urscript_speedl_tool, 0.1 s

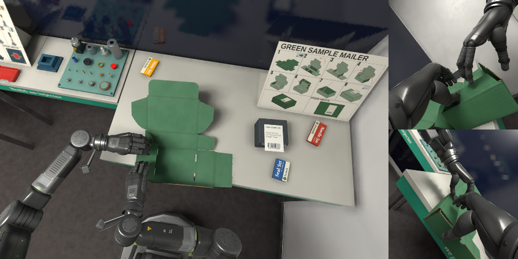R -193 826 98, 18 91 37, -21 -33 92, 85, tips 15 -3 125, 21 96 126, 4 97 126, -13 97 121, -27 96 107. L -193 812 194, 71 70 -5, -70 71 5, 24, tips 14 -27 125, 21 -66 125, 4 -65 125, -12 -66 122, -28 -69 109. Base. Camera 1715, 0 94 34, 100 0 0

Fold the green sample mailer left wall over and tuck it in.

speedl(in_tool([0.014, -0.004, 0.036, 0.21, 0.03, -0.13]), a=5) # right
rq_move(44) # right
set_thumb([0.001, -0.046, -0.014]) # right
set_index([0.000, 0.000, 0.000]) # right
set_middle([0.000, 0.000, 0.000]) # right
set_ring([0.000, 0.000, 0.000]) # right
set_little([0.000, 0.000, 0.000]) # right
speedl(in_tool([0.000, 0.000, 0.000, 0.00, 0.00, 0.00]), a=5) # left
rq_move(173) # left
set_thumb([0.000, 0.000, 0.000]) # left
set_index([0.000, 0.000, 0.000]) # left
set_middle([0.000, 0.000, 0.000]) # left
set_ring([0.000, 0.000, 0.000]) # left
set_little([0.000, 0.000, 0.000]) # left
set_base([0.000, 0.000, 0.00])
